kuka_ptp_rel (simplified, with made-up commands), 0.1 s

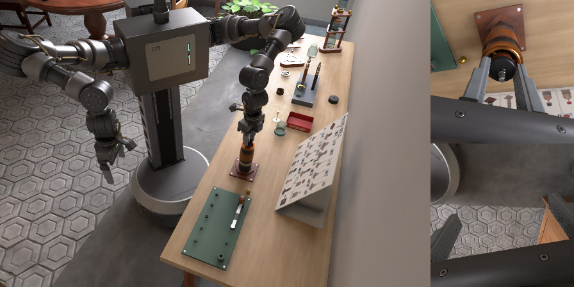R joints -47 136 40 119 -61 18 100, 458 -358 962, 0 0 -100, 83 -56 0, 110. L joints 117 16 -129 106 -54 17 -166, 512 161 909, 0 0 -100, -30 95 0, 30. Torso joints 678. Base. Camera 1209 -407 1764, -61 36 -70, 48 88 3

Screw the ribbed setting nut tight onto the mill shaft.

L: GRIP(40.4)
